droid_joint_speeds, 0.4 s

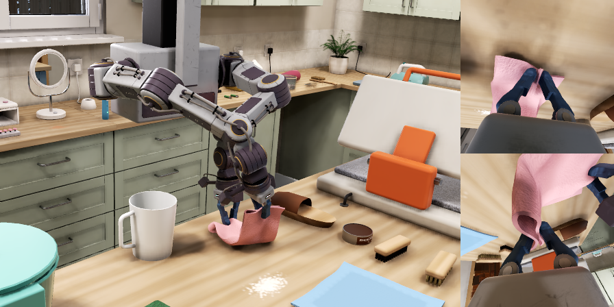R joints 100 2 45 53 30 -50 -102, 488 -31 112, -12 42 -90, -99 1 14, 4. L joints 89 -6 64 85 64 6 1, 346 -15 28, 14 0 -99, 1 100 0, 4. Torso joints 685. Base. Camera 1371 -933 671, -71 63 -31, 65 76 6

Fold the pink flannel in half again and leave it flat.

[0.00, 0.00, 0.00, -0.01, 0.00, 0.00, 0.00, 0.99, 0.00, 0.00, 0.00, 0.00, 0.00, 0.00, 0.00, 0.92, 0.000, 0.000, 0.000, 0.000]
